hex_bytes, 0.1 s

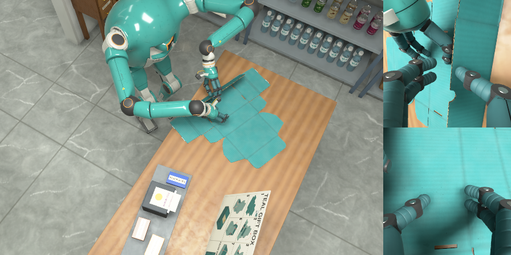R 203 1550 856, 55 77 33, 61 -11 -78, 49, tips 0 -33 145, 12 32 146, -12 33 147. L 163 1494 924, 18 78 -60, -51 60 62, 26, tips 0 21 144, 12 -23 147, -12 -23 147. Base. Camera 1572, 4 89 45, 100 -4 0

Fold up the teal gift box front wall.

8008008008008008008BC8008008008008008008008008007FE80C7F87DA8077EECCB800800800800800800800800800800800800
